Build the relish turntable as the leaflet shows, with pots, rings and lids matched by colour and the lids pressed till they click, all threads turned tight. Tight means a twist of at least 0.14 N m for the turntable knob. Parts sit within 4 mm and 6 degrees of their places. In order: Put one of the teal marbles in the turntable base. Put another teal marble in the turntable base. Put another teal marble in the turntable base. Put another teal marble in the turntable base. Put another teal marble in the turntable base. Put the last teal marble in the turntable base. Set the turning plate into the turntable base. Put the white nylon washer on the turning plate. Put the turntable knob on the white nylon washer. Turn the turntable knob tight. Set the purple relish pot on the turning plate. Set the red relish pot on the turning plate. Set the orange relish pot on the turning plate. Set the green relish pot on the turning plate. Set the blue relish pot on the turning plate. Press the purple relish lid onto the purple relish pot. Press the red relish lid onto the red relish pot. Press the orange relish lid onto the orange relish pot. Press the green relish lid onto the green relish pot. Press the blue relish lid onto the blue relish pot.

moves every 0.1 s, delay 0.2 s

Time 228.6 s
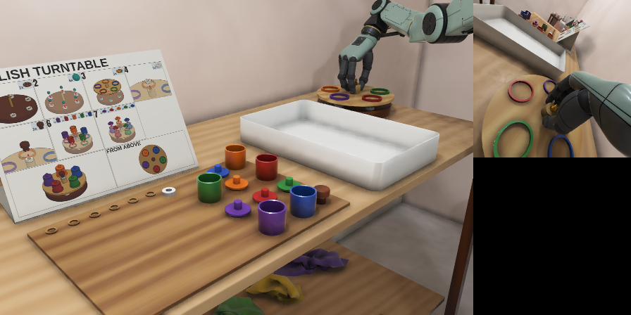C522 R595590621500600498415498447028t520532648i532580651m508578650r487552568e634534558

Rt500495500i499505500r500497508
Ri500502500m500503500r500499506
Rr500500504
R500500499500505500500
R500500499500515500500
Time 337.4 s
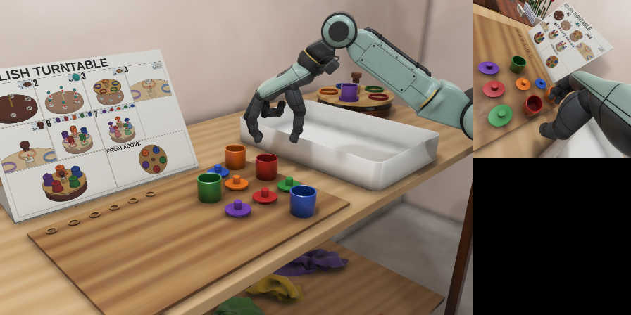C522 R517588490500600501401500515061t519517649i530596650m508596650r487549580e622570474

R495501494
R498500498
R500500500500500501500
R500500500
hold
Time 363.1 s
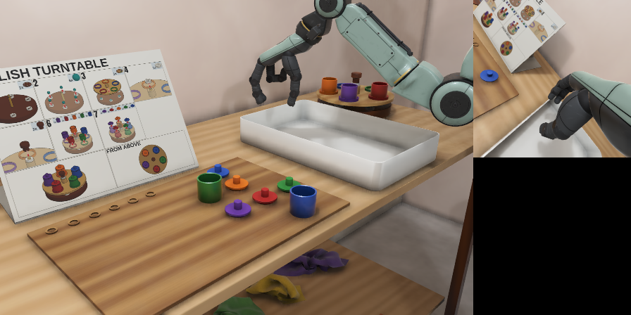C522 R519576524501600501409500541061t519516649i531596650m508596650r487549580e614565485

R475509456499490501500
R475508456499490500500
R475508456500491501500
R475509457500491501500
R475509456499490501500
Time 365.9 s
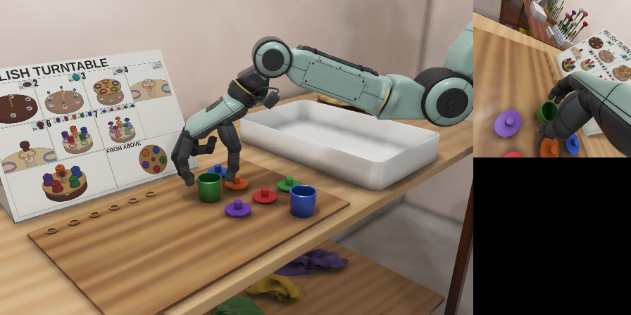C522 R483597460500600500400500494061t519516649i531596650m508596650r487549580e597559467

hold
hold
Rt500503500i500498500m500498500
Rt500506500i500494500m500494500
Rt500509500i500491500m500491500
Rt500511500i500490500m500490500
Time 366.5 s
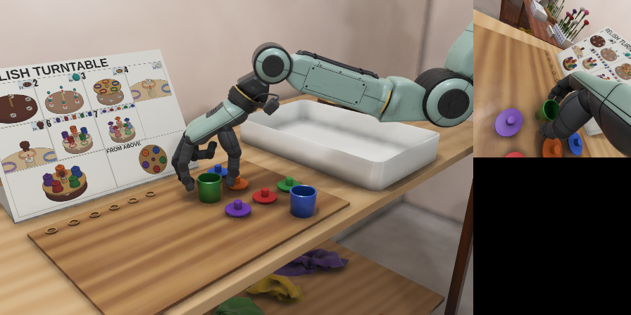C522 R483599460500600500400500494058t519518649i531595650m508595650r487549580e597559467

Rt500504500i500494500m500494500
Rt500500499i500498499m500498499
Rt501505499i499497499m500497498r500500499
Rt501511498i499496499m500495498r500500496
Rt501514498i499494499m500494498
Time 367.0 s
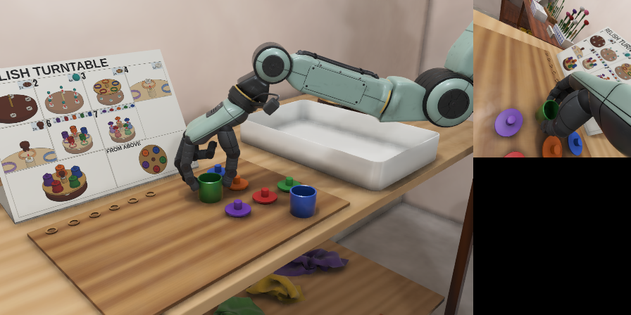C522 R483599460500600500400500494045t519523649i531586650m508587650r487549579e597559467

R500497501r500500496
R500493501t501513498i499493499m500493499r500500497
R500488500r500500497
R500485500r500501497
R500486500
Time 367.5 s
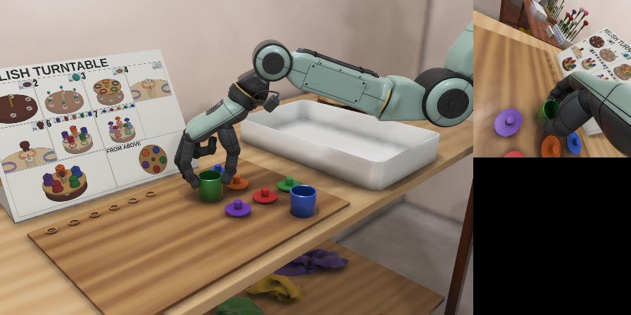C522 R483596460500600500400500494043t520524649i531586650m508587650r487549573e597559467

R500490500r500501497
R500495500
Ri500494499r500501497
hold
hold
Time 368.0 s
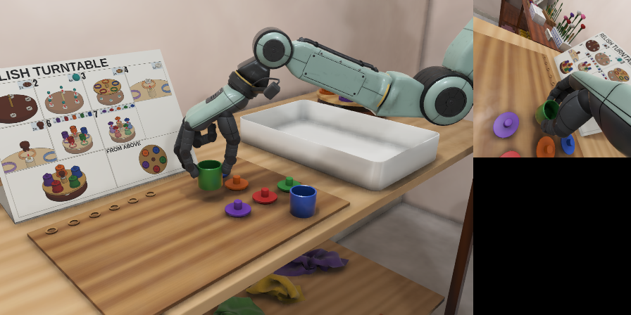C522 R483592460500600500400500494043t520524649i531585650m508587650r486551569e596558467

R504497505500501500500
R509495511500502500500
R517491521500505500500
R524487531500507500500
R529485537500509500500
R531484540500510499500
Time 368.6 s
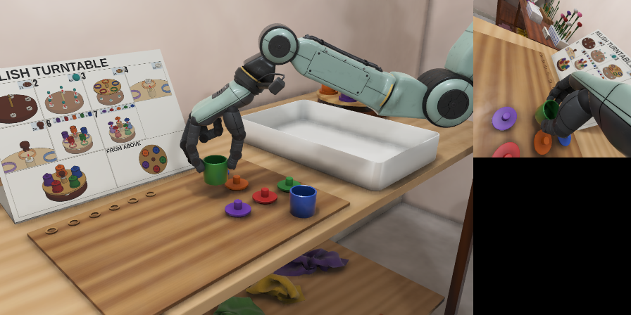C522 R489589467500600500400500500043t520524649i531585650m508587650r486551568e601561470

R531483541500509499500
R531483541500509499500
R532483540500510499500
R532483540500510499500
R532484541501510499500
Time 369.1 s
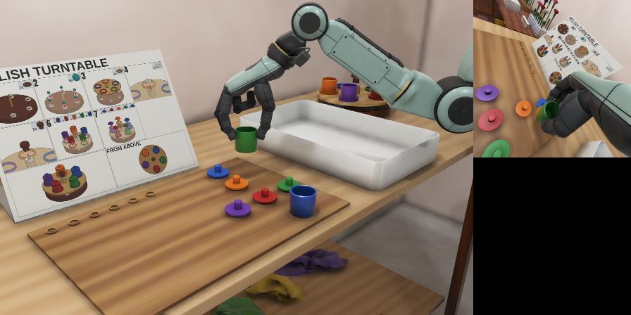C522 R505580489499600499401499517042t520524649i531584650m508587650r486551568e611565476

R531484541501510499500
R532483541500509499500
R532483541500509499500
R531483541501510499500
R531483541501510498500
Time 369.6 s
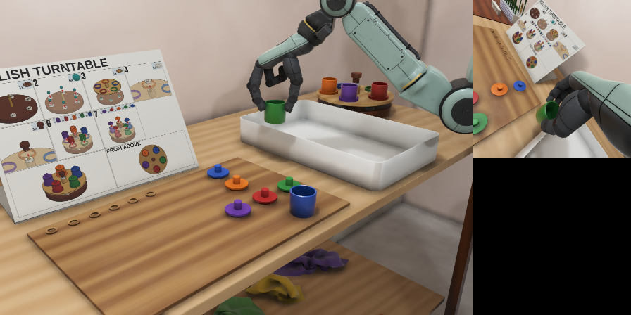C522 R523571511499600499406499535042t520524649i531584650m508587650r486551568e617567482

R531483541500510499500
R532483541500510499500
R532485542500510499500
R532487542501510499500
R532489542501510499500
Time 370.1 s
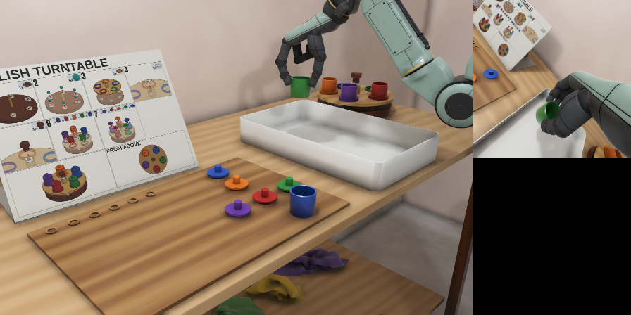C522 R540562534499600499415500552042t520524649i531584650m508587650r486551568e619566490

R532491542500510499500
R533494543500510499500
R533497543501510499500
R533499542501510499500
R533499542501510500500t500513497i499496499m499493497r500501499
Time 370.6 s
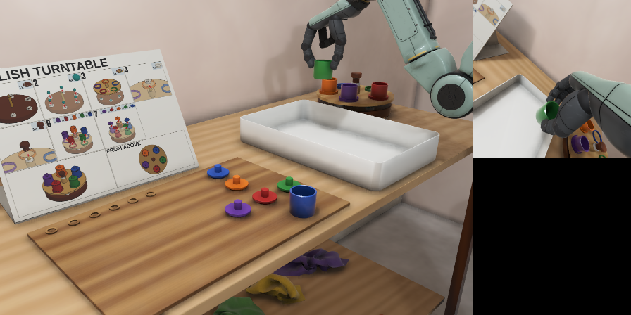C522 R558557558500600499426500567042t520524649i531584650m508587650r486551568e622564500

R533499542501510500500
R533500542501510499500
R533500542500510499500
R533500542500510500500
R532499542501510500500
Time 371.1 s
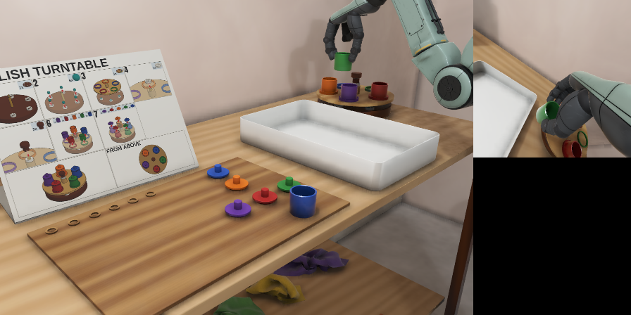C522 R576557581500600499440500580042t520525648i531584650m508587650r486552567e628562510

R532499542501511499500
R533500542501511499500
R533501542501510500500
R532506541501510500500
R531512540501510500500t499512498
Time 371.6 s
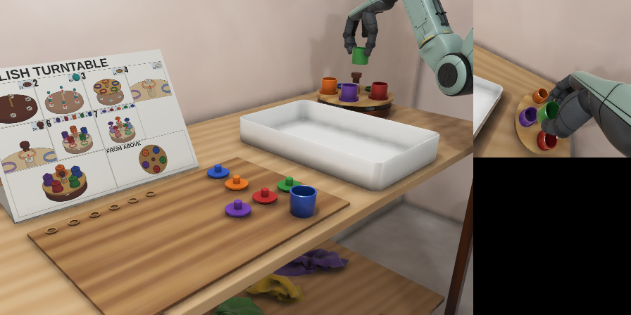C522 R594557605500600499457501590042t520525648i531584650m508587650r486552567e633557521

R528522537501509499500
R525530533502508499500
R520536526502506500500
R515536519501505500500
R509527512
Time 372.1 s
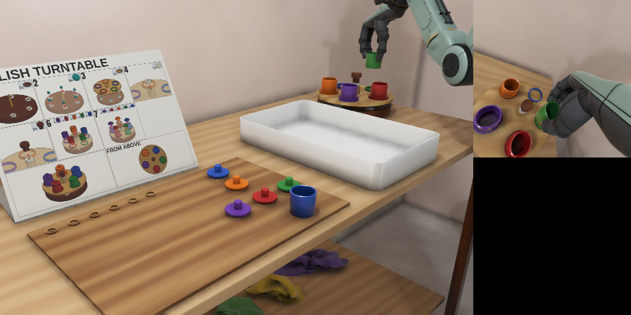C522 R610569625500600499472501596042t518525648i531584650m508587650r486552567e639555526

R504517506502502500500
R502508502
R501503500
hold
hold
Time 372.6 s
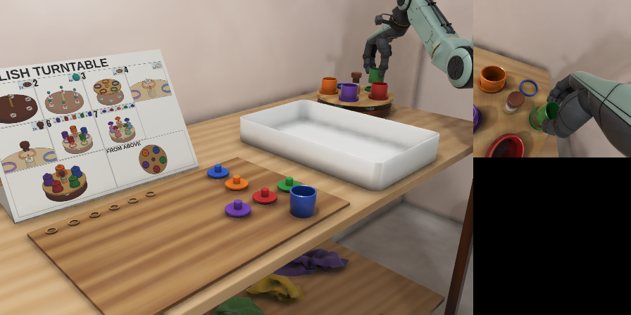C522 R614579630500600500477500597042t518525648i531584650m508587650r486552567e640556524

R499500500
hold
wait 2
R499502500501500499500
R498504499502500498500
R496508498502500497500
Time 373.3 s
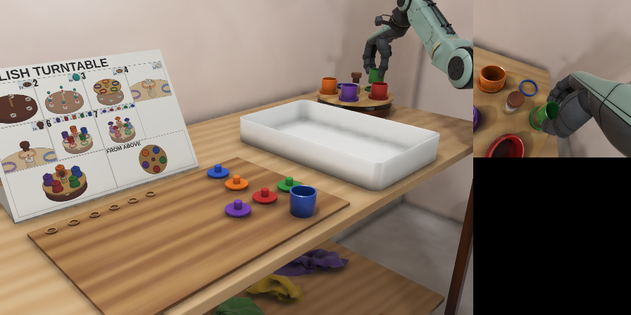C522 R614580630500600501477499597042t518525648i531584650m508587650r486552567e640556524

R496510498503500497500
R497510499
R499508500
R500506500
R501505500
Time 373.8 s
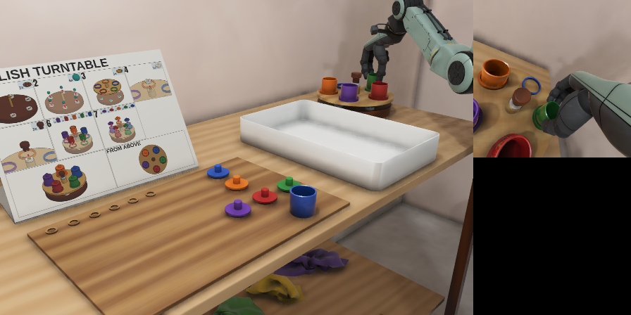C522 R613585630504600504477497597042t518525648i531584650m508587650r486552567e639558521

hold
hold
R500502500
Rt502512498
hold
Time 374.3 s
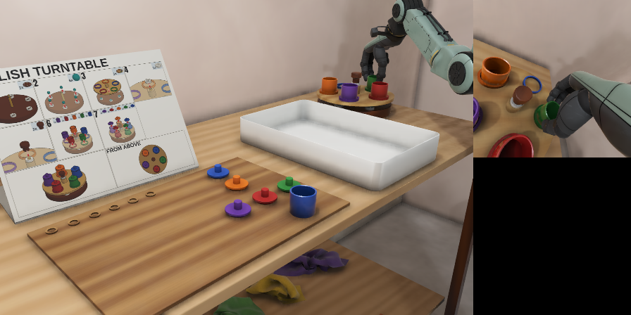C522 R613586630504600504477497597042t518525648i531584650m508587650r486552567e639558520

hold
hold
hold
Rt500506499i500498499m500496499
Rt500499500i500499500m500499500
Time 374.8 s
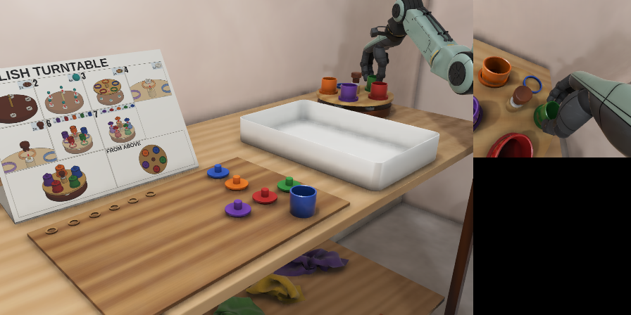C522 R613586630504600504477497597042t519525648i531584650m508587650r486552567e639558520

Ri500501500m500501500
hold
Rt501500500i500502500m500501500
Rt500499500m500501500
Rt500496500i500504500m500505500
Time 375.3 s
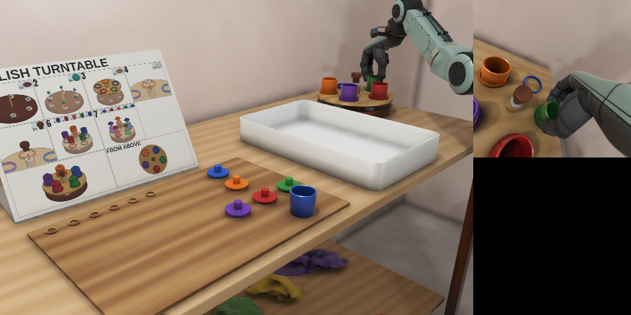C522 R613586630504600504477497597045t519523648i531586650m508589650r486552567e639559520

Rm500504500
Rt500498500i500505500m500502500r500499504
Rr500499506
Rr500499506
Rr500499506
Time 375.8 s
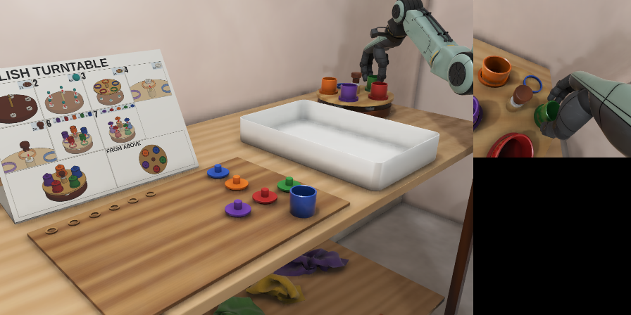C522 R613586630504600504477497597054t519520648i531591650m508593650r487551571e639559520

Rr500499506
Rr500498505
hold
R500496500
R500490500
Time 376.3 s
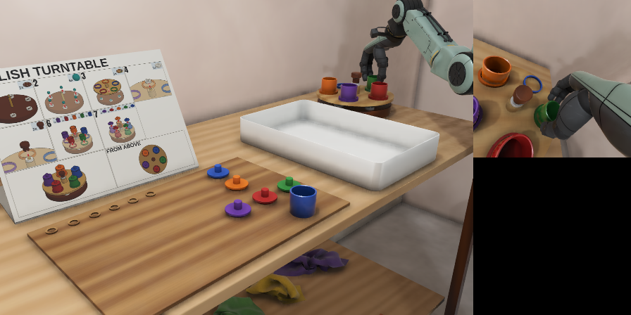C522 R613586630504600504477497597054t519519648i531592650m508593650r487548579e639559520

R498481497500499500500t500497500i500504500m500503500
R495471490500498500500
R490470479499495500500
R484478465499492500500
R479487455499490500500
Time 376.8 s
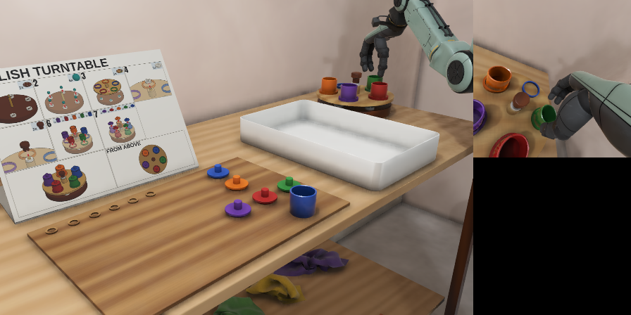C522 R611575625503600505473497596060t519517648i531596650m508596650r487548579e638558521

R478491452499489500500
R477493451499488500500
R477496451498488500500
R478499452498489500500
R477501452498489500500
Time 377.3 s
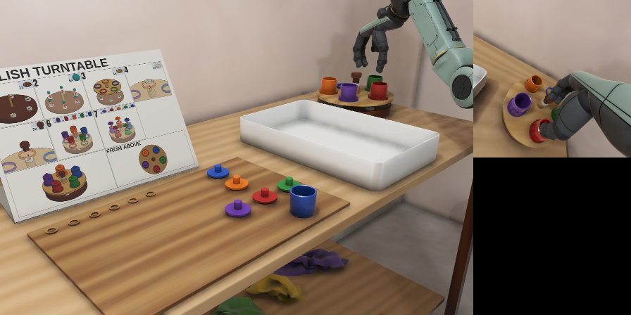C522 R600569602503600506456496590060t519517648i531596650m508596650r487548579e637564510

R477501451498488500500
R477501451498488501500
R477501451498488501500
R478501451498488500500
R478501451498489500500
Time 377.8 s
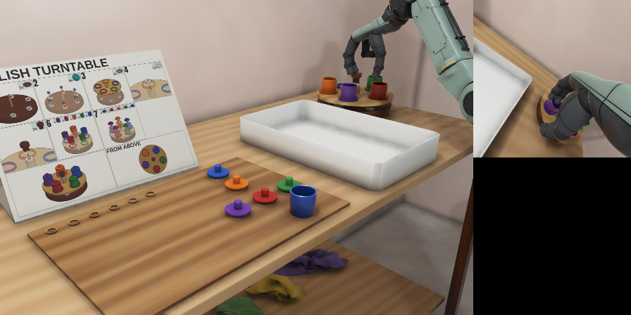C522 R587569573501600505436497577060t519517648i531596650m508596650r487548579e638570493

R477502451498489500500
R477503451498488500500
R477503451499488501500
R477504451499488501500
R477505451498488500500
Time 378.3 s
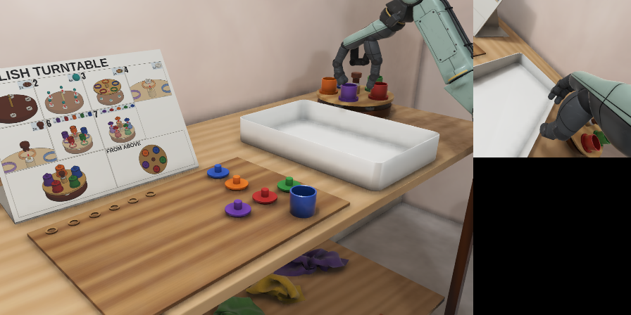C522 R576570549501600504422498563060t519517648i531596650m508596650r487548579e639572483

R477507451498489500500
R478508452498489500500
R478508452499488501500
R478509452499488501500
R477510452498489500500
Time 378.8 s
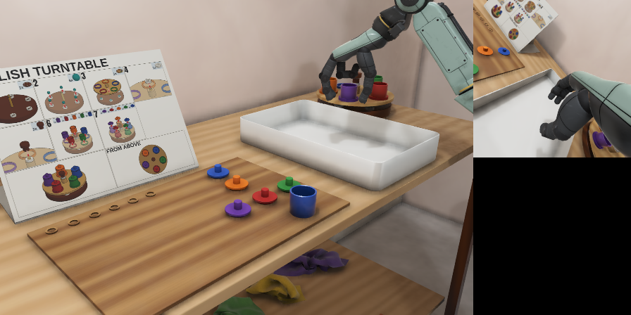C522 R562573519500600503410499543060t519517648i531596650m508596650r487548579e644573472

R477511452498489500500
R478511452498489501500
R478511452498489501500
R478511451499488500500
R478511452499488500500
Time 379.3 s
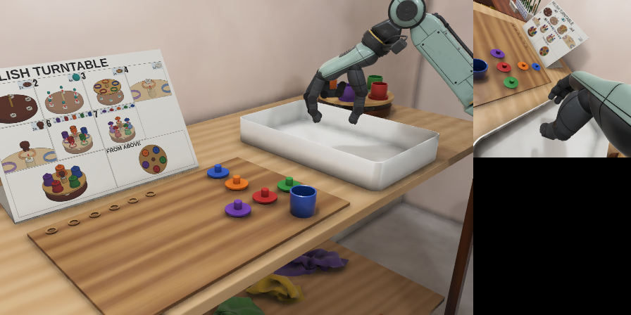C522 R552578496500600502403499526060t519517648i531596650m508596650r487548579e646574469

R477511452498489501500
R477510452498489501500
R478511452499489500500
R478511452499489500500
R479510454498489500500
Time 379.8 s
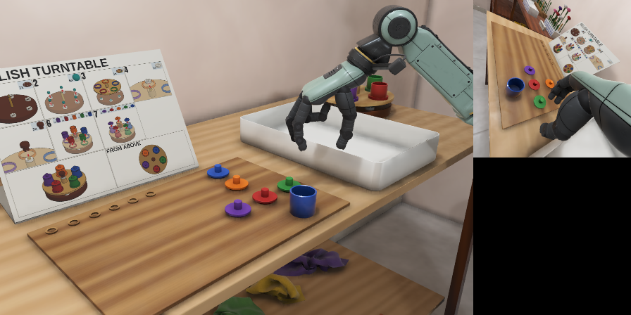C522 R538584466500600502400500503060t519517648i531596650m508596650r487548579e641573468

R480509457498489501500
R484508465499492501500
R489505476499495501500
R495503487499497500500
R498501495
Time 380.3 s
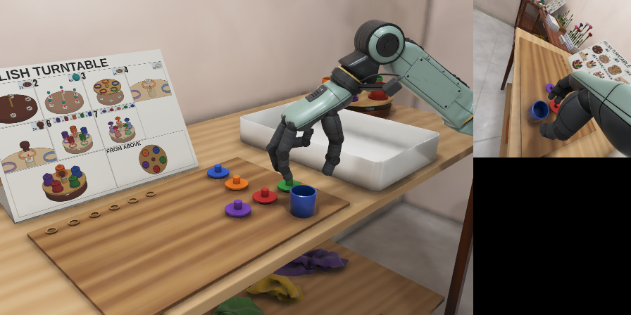C522 R530588447500600501401500487060t519517648i531596650m508596650r487548579e634572466

hold
hold
R500501500
hold
R500500500
hold
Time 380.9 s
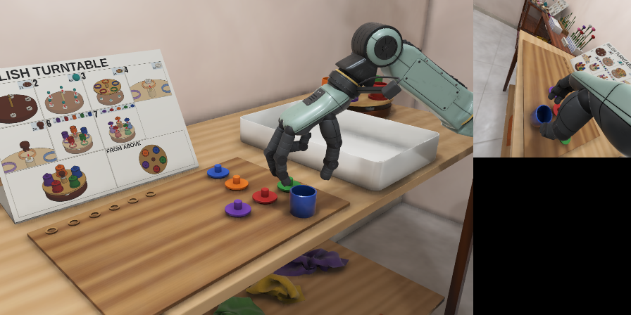C522 R529589445500600500401500485060t519517648i531596650m508596650r487548579e633572465

hold
R500504500
R500508500
R500514500
R500517500
R501516500
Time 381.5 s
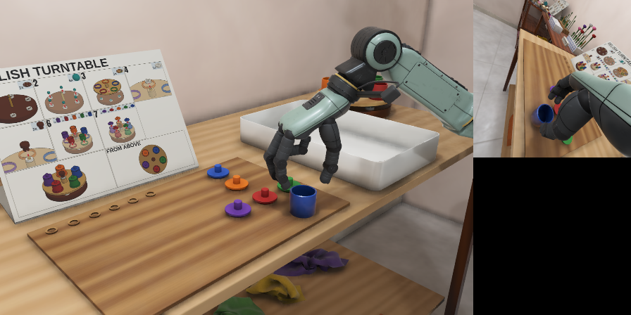C522 R529593445500600500401500485060t519517648i531596650m508596650r487548579e634572465

R500512500
R500508500
R500506500
hold
R500501500
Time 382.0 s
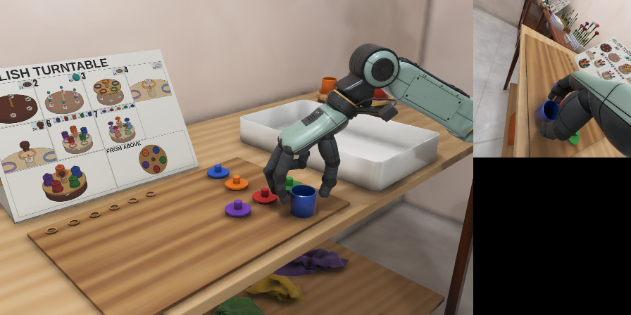C522 R529599445500600500401500485060t519517648i531596650m508596650r487548579e637573466

Rt501503500i500498500m500498500
Rt501506500i500495500m500495500
Rt500509500i500492500m500492500
Rt500510500i500490500m500490500
Rt500500501i500499500m500499500
Rt501503500i499500500m500499499r500500499
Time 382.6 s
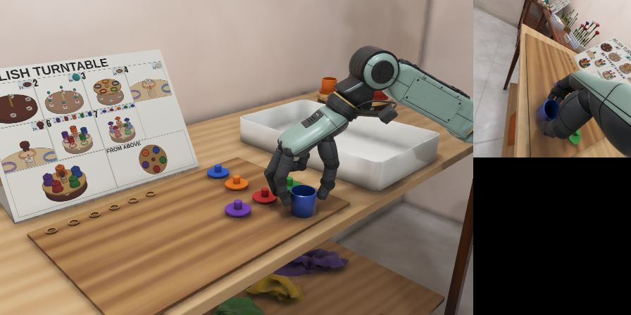C522 R529599445500600500401500485047t519523648i531589650m508589650r487548579e637573466

Rt501509498i499499499m500498498r500500496
Rt501511498i499496499m500496498
R500499500r500500496
R500496500t500510498i500492499m500492499r500500497
R500493500m500493499r500500497
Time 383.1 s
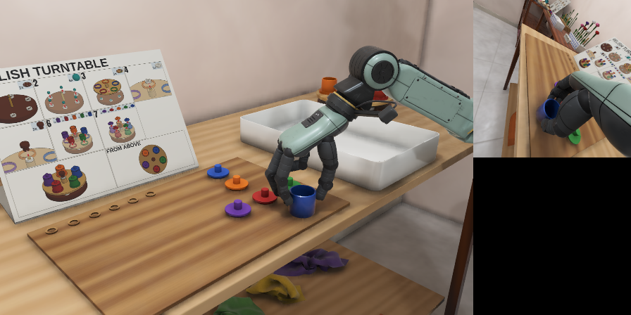C522 R529599445500600500401500485044t520526648i530589649m508589649r487548576e637573466

R500489500i500493499r500501497
R500485500t500512498r500501497
R500486500
R500491500i499495499r500501497
R500496500
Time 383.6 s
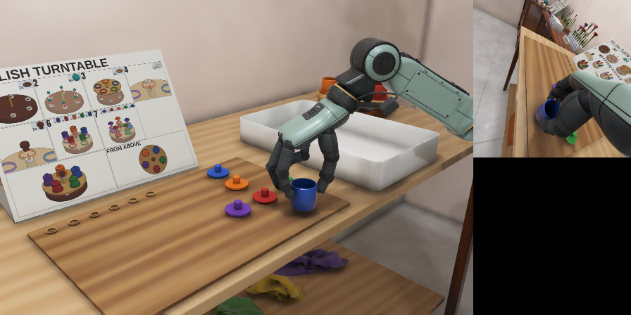C522 R529594445500600500401500486043t519525648i531587649m508588650r487549571e635572465

hold
Rt501511498r500502499
hold
R501499501
R502497506
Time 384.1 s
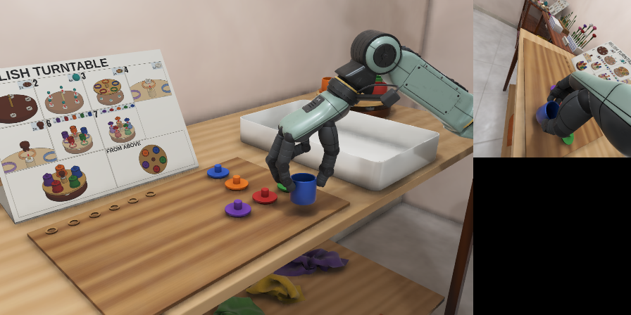C522 R529592445500600500401500485042t519526648i531586649m508588650r487551568e634572465

R504495513500502500500
R508492524500505500500
R511488534500507500500
R514484541500509500500
R515483545500510500500
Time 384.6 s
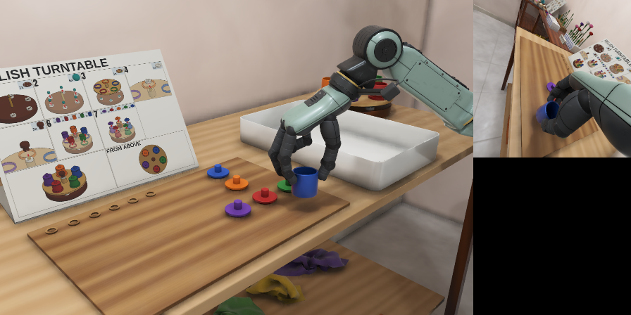C522 R531589453500600500400500490042t520526648i531586649m508588650r487552568e637573467

R515484547500510500500
R515483547501509499500
R515483547501509499500
R514483547501510499500
R515483547501510499500
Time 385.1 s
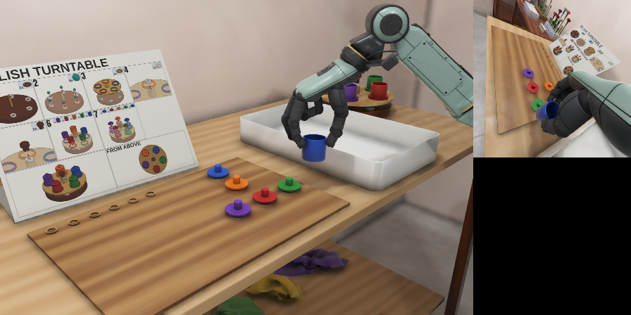C522 R539580478500600499400500508042t520526648i531586649m508588650r487552568e639573470

R515483547501510500500
R515483547501510500500t499511498i500498500m500493498
R515482547501510499500
R515482548501510499500
R514483547501509499500
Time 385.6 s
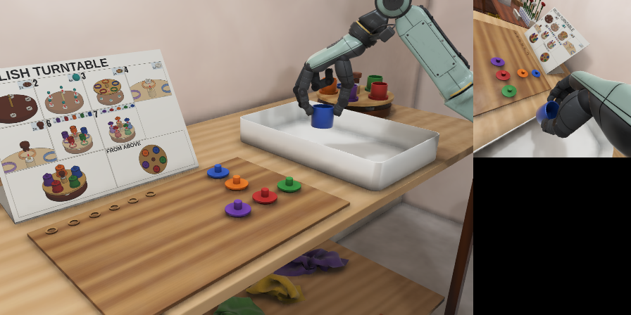C522 R548571504499600499404500527042t520526648i531586649m508588650r487552568e635572475

R514483547501509499500
R515483548501510499500
R516485548501510499500
R515487548501510500500
R515489548501510500500
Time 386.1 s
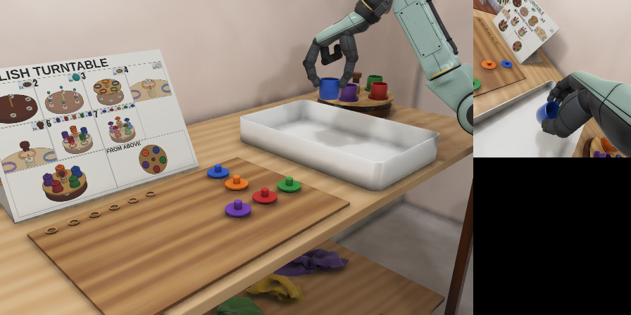C522 R556562530500600499410500544042t519526648i531586649m508588650r487552568e628569487

R516491548501510499500
R516494549501510499500
R516497549501511500500
R516498549501511500500
R516499549501510500500
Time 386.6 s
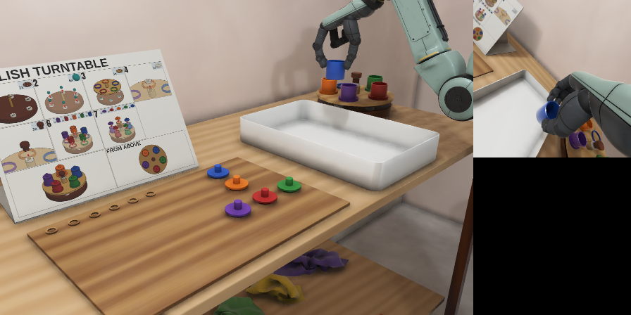C522 R564557557500600499420500560042t519526648i531586649m508588650r487552568e626565501

R515499550501510500500
R515500550501510500500
R516500549501510499500
R516500549501511500500
R516499549501511500500
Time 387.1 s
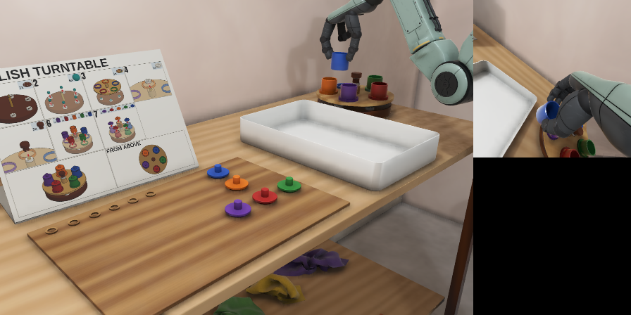C522 R572557582500600499432501573042t519526648i531586649m508588650r487552568e626561511

R516499549501510500500
R515500550502510500500
R515502550502510500500
R515507548501510500500
R514513546501510500500
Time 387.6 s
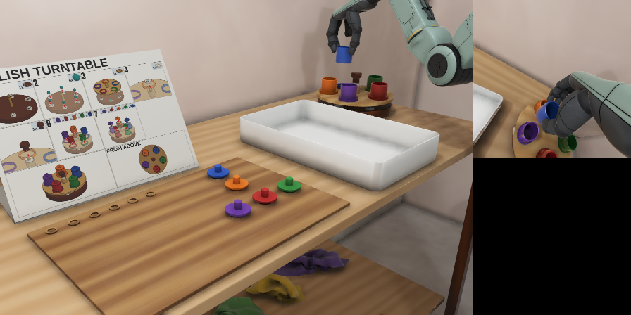C522 R582557612500600499449501586042t519526648i531586649m508589650r487552568e627551527

R513523542502509500500
R512531537502508500500
R509535530502506500500
R506535522502505500500
R504526513t501511498
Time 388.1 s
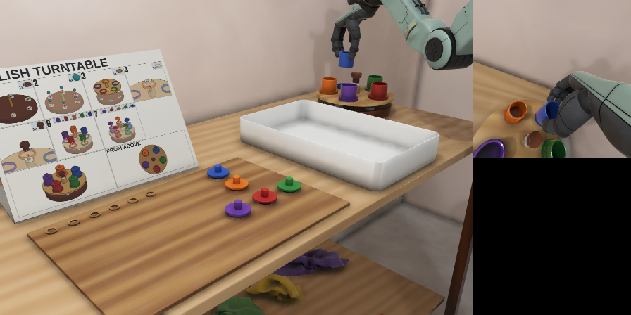C522 R589569635500600498464502593042t519526648i531586649m508589650r487552568e629545535

R502516507502502500500
R500508503
hold
hold
hold
